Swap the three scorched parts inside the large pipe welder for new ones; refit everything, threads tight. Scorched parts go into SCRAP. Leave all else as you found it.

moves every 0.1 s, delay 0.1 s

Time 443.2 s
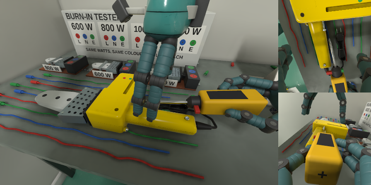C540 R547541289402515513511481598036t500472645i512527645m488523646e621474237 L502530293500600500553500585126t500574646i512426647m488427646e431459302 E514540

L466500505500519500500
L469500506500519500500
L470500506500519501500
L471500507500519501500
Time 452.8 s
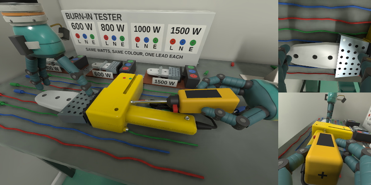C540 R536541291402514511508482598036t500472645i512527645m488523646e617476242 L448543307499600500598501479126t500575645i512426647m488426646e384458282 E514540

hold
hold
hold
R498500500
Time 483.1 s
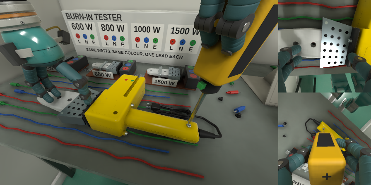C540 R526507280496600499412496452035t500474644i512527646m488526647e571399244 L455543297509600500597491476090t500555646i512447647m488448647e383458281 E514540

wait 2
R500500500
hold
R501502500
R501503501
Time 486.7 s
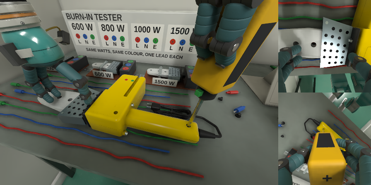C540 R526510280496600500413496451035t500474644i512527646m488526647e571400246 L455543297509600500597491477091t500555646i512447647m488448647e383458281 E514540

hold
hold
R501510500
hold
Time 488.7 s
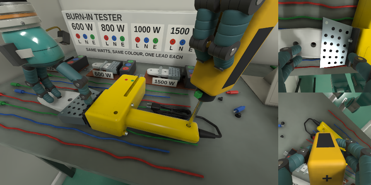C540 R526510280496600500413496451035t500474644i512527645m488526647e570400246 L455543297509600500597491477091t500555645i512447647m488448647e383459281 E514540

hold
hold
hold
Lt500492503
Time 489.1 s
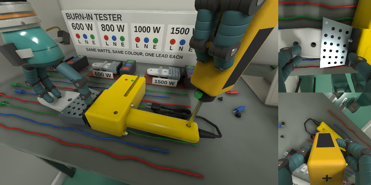C540 R526511280496600500413496451035t500474644i512527646m488526647e570400246 L455543297509600500597491477091t500555645i512447647m488448647e383459281 E514540

hold
hold
hold
R500508501i500470488m500463484
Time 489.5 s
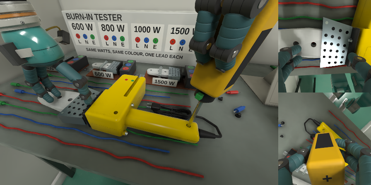C540 R526511280496600500414497449035t500475644i512526645m488527647e571400247 L455543297509600500597491477090t500555646i512447647m488448647e383458281 E514540

hold
Lt500492501
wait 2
R501506501499502500500
R500504501500499500500
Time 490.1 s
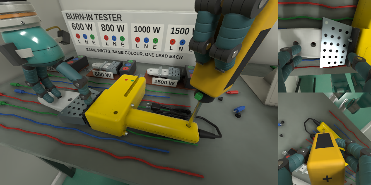C540 R526511280496600500415496448035t500475644i512526645m488527647e571401247 L455543297509600500597491477090t500555646i512447647m488448647e383459281 E514540

R500502501500498500500
R500501501500499500500
hold
hold
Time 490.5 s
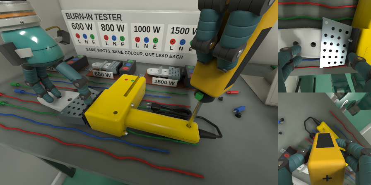C540 R526510280496600500417497444035t500475644i512527645m488526647e571401247 L455543297509600500597491477090t500555646i512447647m488448647e383458281 E514540

R500500501500499500500
R500500502500498500500 Lt500493501
R500500502500499500500
hold
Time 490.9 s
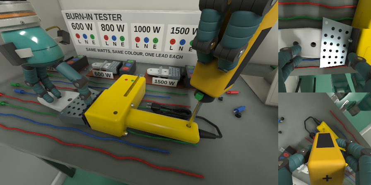C540 R526510280496600500418497442035t500474644i512527646m488526647e572401247 L455543297509600500597491476090t500555645i512447647m488448647e383458281 E514540

hold
R499496503
R498491504
R498484503
R502481501 Lt500493502
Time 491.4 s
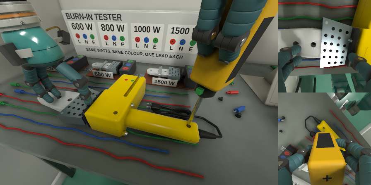C540 R525506280496600500418497442035t500474644i512527646m488526647e572400245 L455543297509600500597492476090t500555645i512447647m488448647e383458281 E514540

R514481499500502500500
R528483498500504500500e530500483
R541486495499505500500e548509480 Lt500492502
R550489494499506500500e555515475
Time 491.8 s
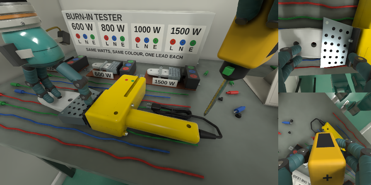C540 R537499279496600500416497446035t500474644i512527646m488526647e586400237 L455543297509600500597492477091t500556645i512447647m488448647e383458281 E514540

R554490494500506500500e555520471
R554489494500506500500e547520467
R553489493500507499500e543522465
R553490493499507499500e538524465
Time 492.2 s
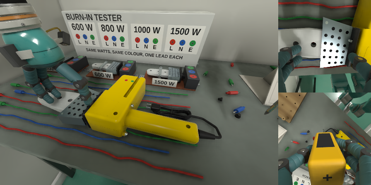C540 R560494276496600501411497455035t500474644i512527646m488526647e608410223 L455543297509600500597491477091t500555645i512447647m488448647e383459281 E514540

R554492494499508500500e533526466
R555495494500509500500 Lt500491503
R555496494500510499500
R554499494499510499500
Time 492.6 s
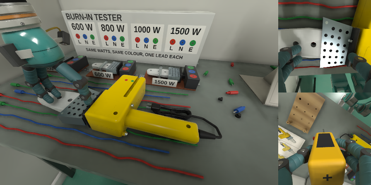C540 R587492272496600501405496469035t500474644i512527646m488526647e621420207 L455543297509600500597491476090t500555646i512447647m488448647e383459281 E514540

R553500494500510499500 Lt500492502
R554500494500511500500
R554499494500511500500
R554499494499511499500 Lt500492501
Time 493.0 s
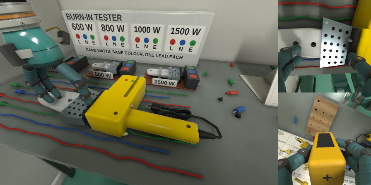C540 R611492269496600502401496485035t500474644i512527646m488526647e627429196 L455543297509600500597491476090t500555646i512447647m488448647e383459281 E514540

R554500494499511499500
R554500494500510499500
R554501494500510500500
R554502494500509500500
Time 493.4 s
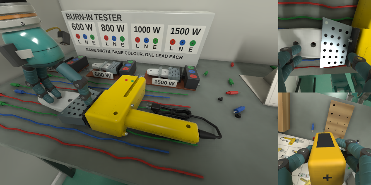C540 R632492266496600502400496499035t500474644i512527646m488526647e628434191 L455543297509600500597491476090t500555646i512447647m488448647e383459281 E514540

R553504494500508499500 Lt500493501
R553506494500507499500
R553506494500506499500
R553506493500506499500
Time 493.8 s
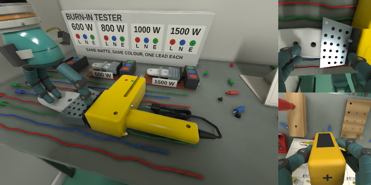C540 R659495262496600503401496512035t500474644i512527646m488526647e629435193 L455543297509600500597491477090t500555645i512447647m488448647e383459281 E514540

R553507493500507500500
R551507494500507500500
R543505496500505499500 Lt500493502
R531503498500503499500
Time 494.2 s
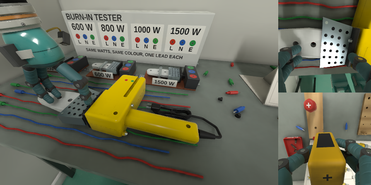C540 R680498260496600503402495520035t500474644i512527646m488526647e629436204 L455543297509600500597491477090t500555645i512447647m488448647e383459281 E514540

R516501499500502499500
hold
R500499501
hold
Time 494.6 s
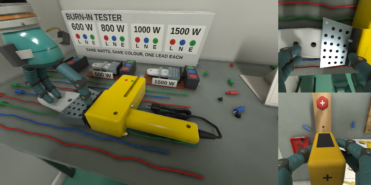C540 R682498259497600503402496521035t500474644i512527646m488526647e628437208 L455543297509600500597491477091t500555645i512447647m488448647e383459281 E514540

R500500501
R500503501499500500500 Lt500492503
R500507501
R500508501498500501500
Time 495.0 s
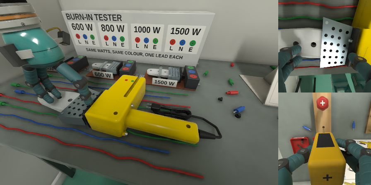C540 R682500259497600503402496521035t500474644i512527646m488526647e629438208 L455543297509600500597491477091t500555646i512447647m488448647e383459281 E514540

R500507501 Lt500492502
R500504502
R500501501500499500500
hold
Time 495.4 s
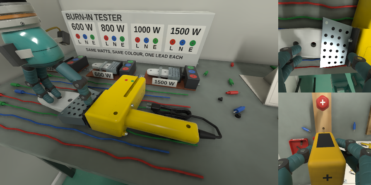C540 R682502259496600501402496521035t500474644i512527646m488526647e629439210 L455543297509600500597491476090t500555646i512447647m488448647e383459281 E514540

hold
R500503501 Lt500492501
R500507501
R499509502
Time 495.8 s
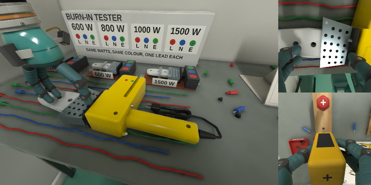C540 R682504259496600501402496521035t500474644i512527646m488526647e629439210 L455543297509600500597491477090t500555646i512447647m488448647e383459281 E514540

R499509502
R500512501
R500516501 Lt500493502
R501525500
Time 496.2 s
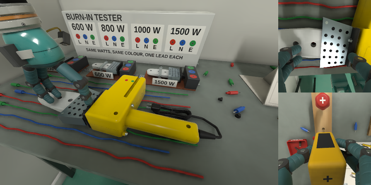C540 R682506260496600503402496521035t500475643i512527645m488527647e629440210 L455543297509600500597491477092t500556646i512447647m488448647e383459281 E514540

R502534500
R503533501
R501512502 Lt500491502
R499506501
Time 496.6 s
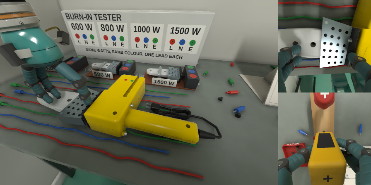C540 R682518259496600501402495521035t500475643i512527645m488527647e629444210 L455543297509600500597491477091t500555646i512447647m488448647e382458281 E514540

R500507502
hold
hold
Lt500492501
hold
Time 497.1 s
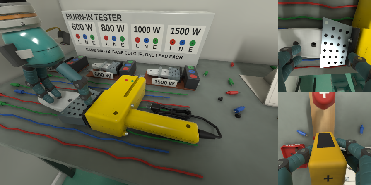C540 R682519259496600501402495521035t500475643i512527645m488527647e630445211 L455543297509600500597491477090t500555645i512447647m488448647e383459281 E514540

R500500502
R500501502
hold
R500502502 Lt500492502
hold
R500501502
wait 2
R500502502t500523491i500481495m500479494
Rt500502500i500498500m500498500 Lt500491502
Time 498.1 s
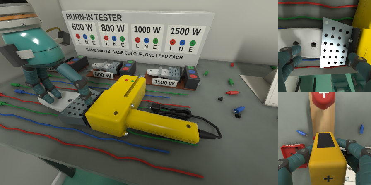C540 R682519259496600501402496521035t500475643i512528645m488527647e630445211 L455543297509600500597491477091t500555645i512447647m488448647e383459281 E514540

Rt500499500i500501500m500501500
Rt500498500i500502500m500502500
Rt500497500i500503500m500503500
Rt500492500i500507500m500508499 Lt500491503
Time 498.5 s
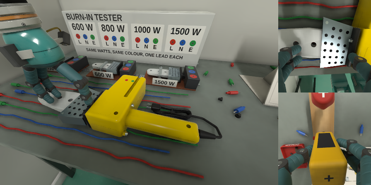C540 R682520259496600501402496521041t500472644i512530646m488530647e630445211 L455543297509600500597491477091t500555645i512447647m488448647e383459281 E514540

Rt500489501i500507500m500509499
Rt500492501m500506499 Lt500491503
Ri500502501m500502500
Rt500499501 Lt500491502
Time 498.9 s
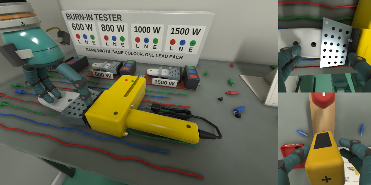C540 R682520259496600501402496521058t500462645i512537647m488537646e630445211 L455543297509600500597491477090t500555646i512447647m488448647e383459281 E514540

hold
Lt500491501
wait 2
R500487501t500497500i500502500m500502500 L497510498
R500474501 L499504499
R500467500t500498500 L500497500
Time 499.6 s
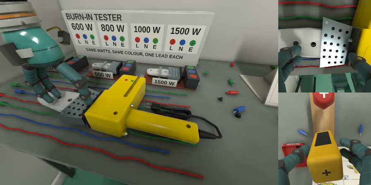C540 R682514260496600501402496520060t500461645i512538647m488538647e630443210 L456543297507600499597493477090t500554646i512447647m488448647e384459282 E514540

R500466499 L500489501t500492501
R499466500i500501500 L500480501t500496500
R496470501t500504500i500496500m500496500 L501475499t500508499i500496500m500496500
R483481508499495500500t500512500i500488500m500488500 L503481498500496500500t500519499i500487500m500487500
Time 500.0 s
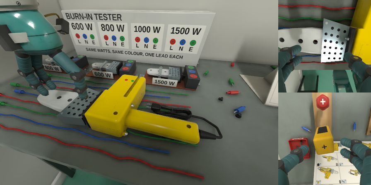C540 R681497260496600502402496520059t500462645i512537647m488537647e629438208 L456533297503600500597497477088t500551647i512446647m488446647e385455282 E514540

R468493515499490500500t500512500i500488500m500488500 L504490497499490499500t500526499i500480500m500479500
R458499519500485499500t500512500i500488500m500488500 L504496498498486497500m500483500
R454501521500482499500t500508500i500492500m500492500 L504499498497483496500t500511499i500490500e498497497
R453501521500481500500t500511497i500491498m500492498 L504501497497482496500t500504499i500497500
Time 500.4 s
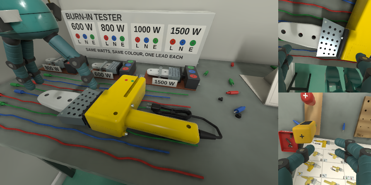C540 R665496267497600501400497499034t500474645i512525647m488525647e628435202 L458531296507600499600493496126t500574646i512427647m488426647e384453281 E514540

R453502521500481500500t500502500i500497500m500497500 L505502497497482496500
R453502522500481500500t500506499i500495499m500495499 L506503496497482496500
R453501522500481500500t500519493i500484495m500484495e497491509 L506503497497482496500
R453501522500481500500t500501500i500498500m500499500 L506503497496482496500
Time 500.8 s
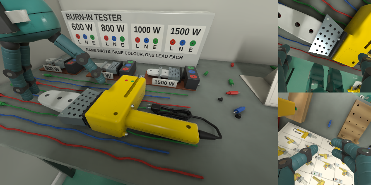C540 R644497276498600500405498470017t500484643i512517645m488518645e627433204 L460532294514599498596487524126t500575645i512426647m488426647e383454280 E514540

R453501522500481500500t500513495i500488496m500489497 L505503496495483496500
R455503520500481500500t500490504i500507503m500506503 L505503496495483496500
R457502520500481500500 L506503497496482497500
R459501519500481500500t500490504 L506503497495482497500
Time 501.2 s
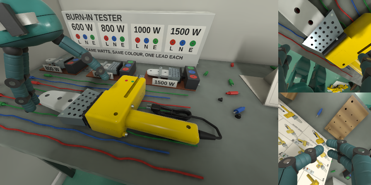C540 R624497285498600500417499444014t500484644i512515646m488516646e625430211 L463533293520598496585484550126t500575645i512426647m488426647e382455279 E514540

R462501518500481500500e492493520 L506502496495483496500
R464504517500481499500e491493520 L505502496495483496500
R465507517500482499500e491496522 L505503496494483497500
R464514517501484500500 L506502497494483497500
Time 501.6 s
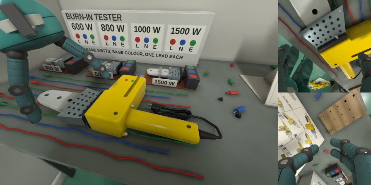C540 R608498293500600500437500423022t500480645i512519647m488518646e621427220 L466533291527596495568485572126t500575645i512426647m488426647e380456278 E514540

R464526517500486500500 L506503497493483496500e499500499
R467534516500488500500 L506502497493483496500
R469541515500490500500 L505502497493483497500
R470544514500491500500 L505503496493483497500
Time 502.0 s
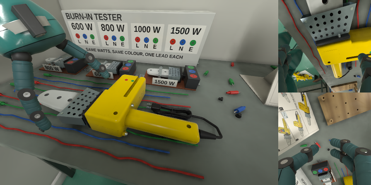C540 R593512300500600500453500412022t500480645i512519647m488519646e617430233 L468534290534594493546490588126t500575645i512426647m488426647e380456278 E514540

R470544514500491500500 L506502497493484497500
R470545514500491500500e484517531 L505502497493485497500
R470545514501491500500e482518531 L505502497493486498500
R471544513501491500500 L503502498495490499500
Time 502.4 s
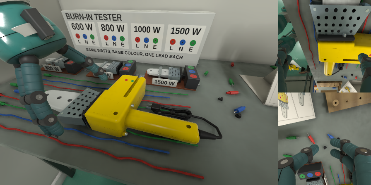C540 R577534307500600500467500406022t500480645i512519647m488519646e609438247 L471535288540591492521499598126t500575645i512426647m488426647e379458277 E514540

R472543512500492500500 L502502498497495499500
R477534511500493500500 L501500499499498499500
R483525508500495500500
R491514504501497500500
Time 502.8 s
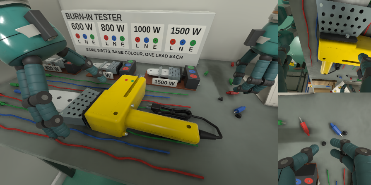C540 R568548310500600500476500403022t500480645i512519647m488519646e602448257 L471535288541591492518501598126t500575645i512426647m488426647e379458277 E514540

L500500500
hold
hold
hold
hold
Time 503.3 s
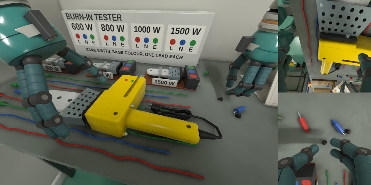C540 R568548311500600500477500403022t500480645i512519647m488519646e602449258 L471535288541591492518501598126t500575645i512426647m488426647e379458277 E514540

R500500499
hold
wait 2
R500505500t500502499i500498499m500498499
R500511500t500507498i500494498m500495498
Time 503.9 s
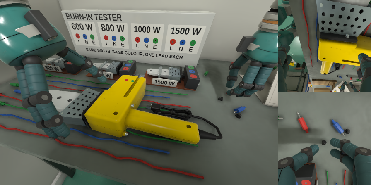C540 R568549310500600500477500403021t500480645i512518647m488518646e602449258 L471535288541591492518501598126t500575645i512426647m488426647e379458277 E514540

R500514500t500503499i500497499m500498499
R499513501t500507498i500494499m500495499
R500511500t500497501i500502501m500502501
R500509500i500503501
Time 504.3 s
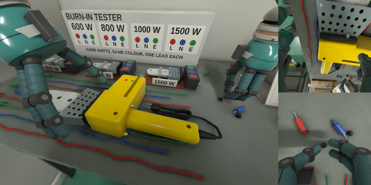C540 R568554310500600500477500403011t500486644i512514645m488514645e601452259 L471535288541591492518501598126t500575645i512426647m488426647e379458277 E514540

R500507500
R500506500t500498501
hold
hold
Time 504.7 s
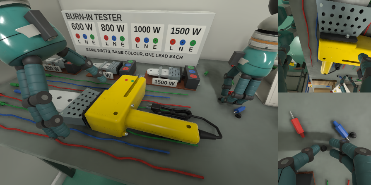C540 R568557310500600500477500403019t500482645i512517646m488517646e601454260 L471535288541591492518501598126t500575645i512426647m488426647e379458277 E514540

hold
R500501500499501501500
R500502500
R500503501500501500500
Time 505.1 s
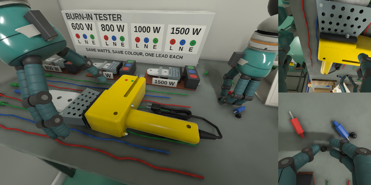C540 R568557310500600499476499403019t500481645i512517646m488517646e601455260 L471535288541591492518501598126t500575645i512426647m488426647e379458277 E514540

R500503501
R500503500
R501502500500501500500
hold
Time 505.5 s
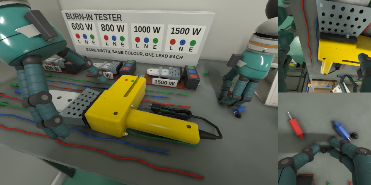C540 R568558311500600500475500403019t500481645i512517646m488517646e600455260 L471535288541591492518501598126t500575645i512426647m488426647e379458277 E514540

R500501500
hold
hold
R500501500
hold
R500502500
Ri500501501
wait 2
R500501501
R500500501
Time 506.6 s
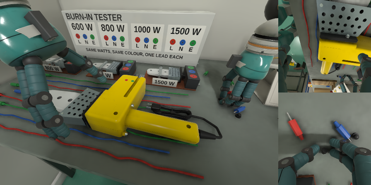C540 R568558311500600500474500403019t500482645i512517646m488517646e600456260 L471535288541591492518501598126t500575645i512426647m488426647e379458277 E514540

hold
hold
Rt500505500i500495500m500496500
hold
Rt500505500i500495500
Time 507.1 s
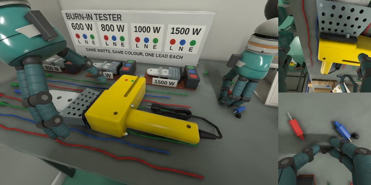C540 R568558311500600500474500403013t500485645i512515647m488515646e600455260 L471535288541591492518501598126t500575645i512426647m488426647e379458277 E514540

Rt500505500i500495500m500496501
Rt500505500i500495500m500496501
Rt500505500i500495500m500496500
Rt500499500i500495500m500499500
